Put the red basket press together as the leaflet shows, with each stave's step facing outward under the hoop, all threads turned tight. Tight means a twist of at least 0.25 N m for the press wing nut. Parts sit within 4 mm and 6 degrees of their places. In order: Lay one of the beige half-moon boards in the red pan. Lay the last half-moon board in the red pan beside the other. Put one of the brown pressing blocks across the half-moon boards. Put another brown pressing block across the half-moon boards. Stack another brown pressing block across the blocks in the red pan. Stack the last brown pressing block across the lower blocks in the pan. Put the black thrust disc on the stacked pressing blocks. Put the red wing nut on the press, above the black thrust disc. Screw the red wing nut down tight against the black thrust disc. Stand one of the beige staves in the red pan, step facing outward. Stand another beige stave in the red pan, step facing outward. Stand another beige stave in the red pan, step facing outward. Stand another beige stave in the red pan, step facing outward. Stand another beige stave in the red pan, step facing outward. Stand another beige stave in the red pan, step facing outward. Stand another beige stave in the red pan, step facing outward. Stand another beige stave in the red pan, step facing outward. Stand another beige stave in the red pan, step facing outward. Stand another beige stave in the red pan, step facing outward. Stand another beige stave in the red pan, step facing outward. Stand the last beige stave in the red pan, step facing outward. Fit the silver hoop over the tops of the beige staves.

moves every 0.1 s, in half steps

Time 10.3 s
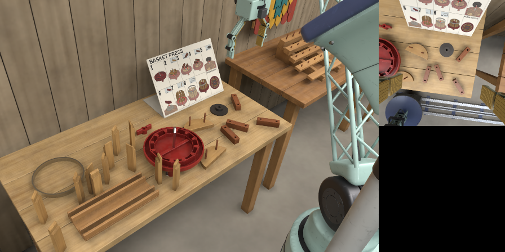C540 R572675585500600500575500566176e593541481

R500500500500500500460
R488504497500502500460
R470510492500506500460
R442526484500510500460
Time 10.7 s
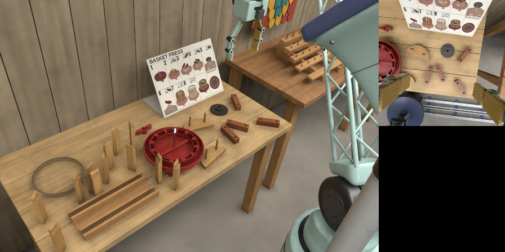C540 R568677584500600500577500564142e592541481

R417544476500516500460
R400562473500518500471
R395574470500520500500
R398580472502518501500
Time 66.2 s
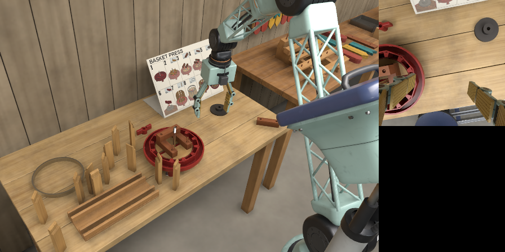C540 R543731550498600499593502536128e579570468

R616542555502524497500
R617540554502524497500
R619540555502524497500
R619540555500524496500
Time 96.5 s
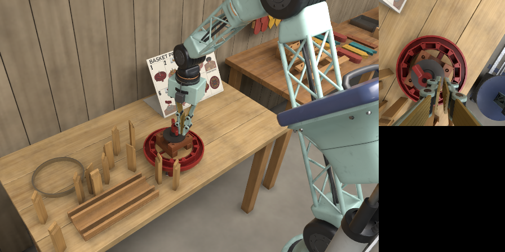C540 R507728512499600501590501456005e562562444

R424502476497482498500
R422502509497482501500
R429502537497482501500
R450502561499482502500
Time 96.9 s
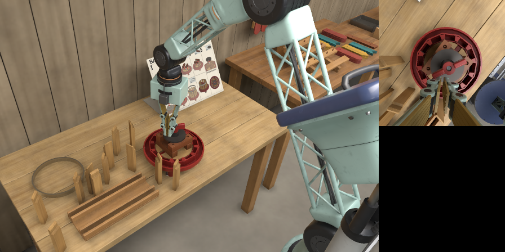C540 R492728512501600500595499468005e553567446

R474502575499482502500
R509500578500482504500
R534502572501482505500
R561502550502482504500
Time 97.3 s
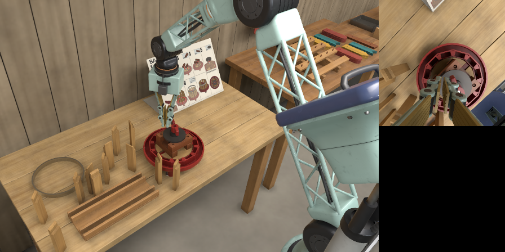C540 R492728527500600499598499481005e552573455

R574502528503482502500
R579502496503482499500
R572498469503484499500
R551500442501482498500
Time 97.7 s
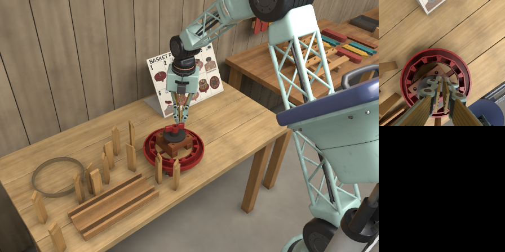C540 R507729527499600500600501493005e561568455

R528498426501482498500
R496500421499482497500
R471500427499482497500
R443502447498482496500
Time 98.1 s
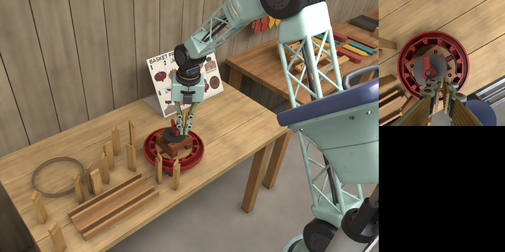C540 R508729512499600501600501506005e562563445

R427502470497482498500
R419502503498482499500
R427502529497482501500
R445502553497482501500
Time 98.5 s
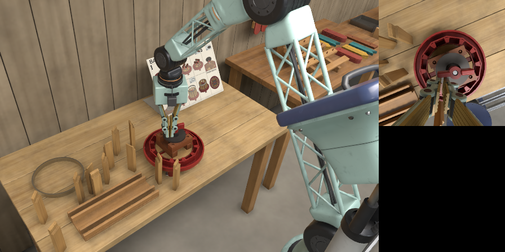C540 R493729511501600501598499519005e553567446

R469502572498482503500
R500502579500482504500
R528502575501482503500
R554502558502482504500
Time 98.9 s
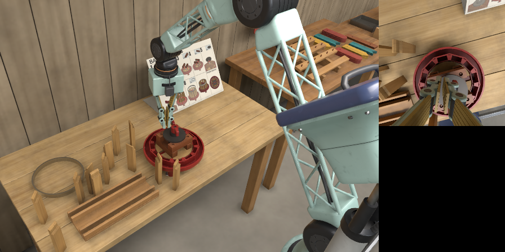C540 R491729526501600499595500532005e551573455

R570502535503482502500
R581500501503482502500
R574500474503482499500
R560500447503482499500
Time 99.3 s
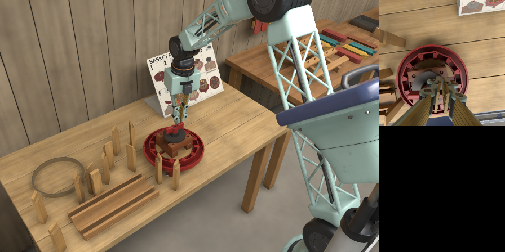C540 R506730528499600499590501544005e560569456

R537500434501484498500
R517494436499486497500
R498486452498490496500
R491468476498494496500
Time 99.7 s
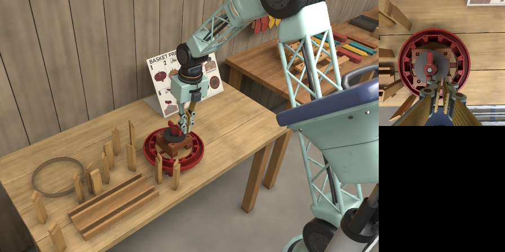C540 R511729517498600501585501553005e564563447

R486450496498498496540
R470450512498500499540
R450466521498500499540
R450484521498500499534
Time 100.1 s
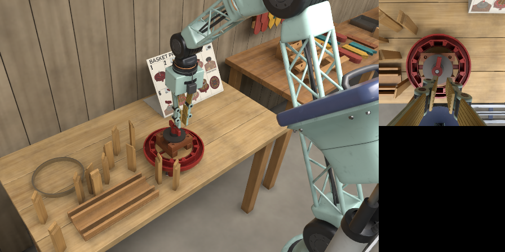C540 R506720517500600501584500554021e563562444

R462492517
R480494509
hold
hold
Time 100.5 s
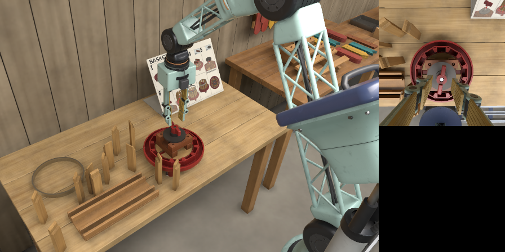C540 R500718519501600500584500554048e560564446

hold
hold
hold
R500514500500502500500
R500530500500506500500
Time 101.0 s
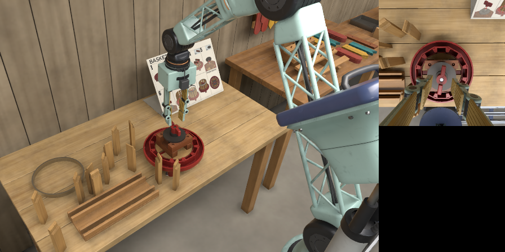C540 R500719519500600500584500554048e560564446

R498548499
R499552497
R501544498500502500500
R500528500500502500460
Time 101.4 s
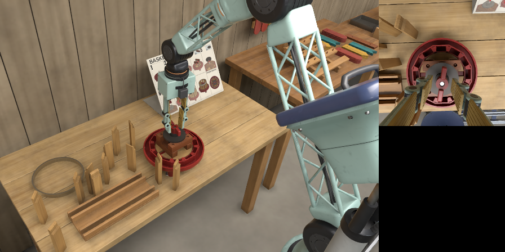C540 R499728519500600500586500552048e557567450

R500514500499500502460
R500504500501500503460
R502500501502500501460
R500498500500500500470
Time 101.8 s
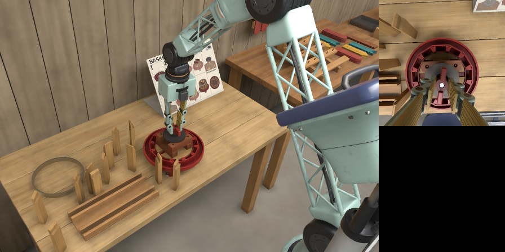C540 R500730519499600500586501551029e556568451

hold
R500500500500502500500
R500500500500514500500
R500500500500530500500
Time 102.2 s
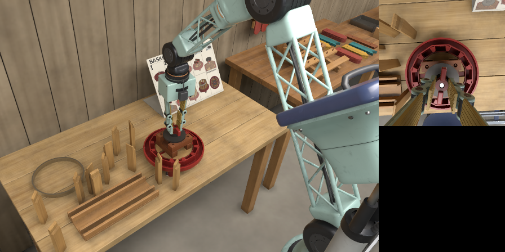C540 R500730519500600500588500548029e556568451

R500500500500554500500
R500500500500574500500
R500500500500584500500
R500500500500586500500
